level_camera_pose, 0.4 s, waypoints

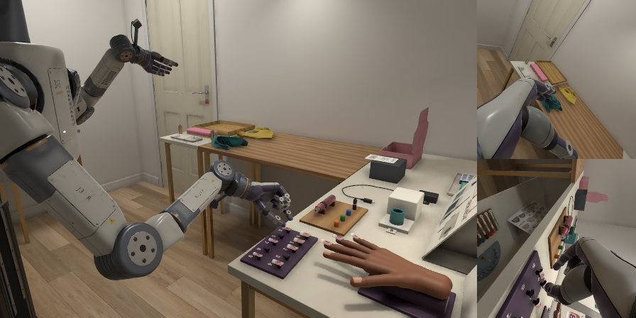R 123 419 786, 65 61 -46, 59 -2 80, 14, tips 15 27 125, 15 67 125, 7 44 74, -10 40 66, -21 39 59. L -268 3 1318, 87 34 35, 39 -6 -92, 96, tips 15 12 123, 21 -106 124, 4 -106 125, -13 -107 122, -28 -104 102. Base. Camera 467, -1 29 96, 100 2 0
R531605446565561454559498580014t500500500i500500500m500500500r500500500l500500500 L433501580587534535539494408096t500500500i500500500m500500500r500500500l500500500 B500500500

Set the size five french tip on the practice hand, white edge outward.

R531610447564561454559498581014t500499500m500500499r500500499
